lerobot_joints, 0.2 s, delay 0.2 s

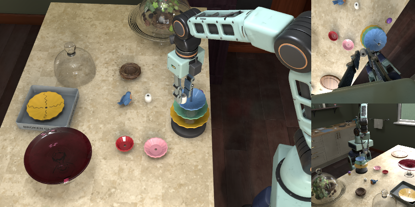R joints -15 17 -47 109 15 59 -3, 416 -184 225, 1 0 -100, -59 -81 0, 26. Torso joints 442. Base. Camera 304 623 1143, 16 -62 -77, -97 -24 0
{"j1.pos": -14.5, "j2.pos": 17.1, "j3.pos": -47.0, "j4.pos": 109.4, "j5.pos": 14.7, "j6.pos": 59.3, "j7.pos": -2.6, "grip.pos": 19, "t1.pos": 441.6, "forward.pos": 0.0, "left.pos": 0.0, "turn_left.pos": 0.0}

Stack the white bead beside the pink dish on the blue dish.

{"j1.pos": -10.9, "j2.pos": 16.1, "j3.pos": -51.2, "j4.pos": 103.6, "j5.pos": 13.6, "j6.pos": 66.6, "j7.pos": -8.4, "grip.pos": 14, "t1.pos": 440.3, "forward.pos": 0.0, "left.pos": 0.0, "turn_left.pos": 0.0}
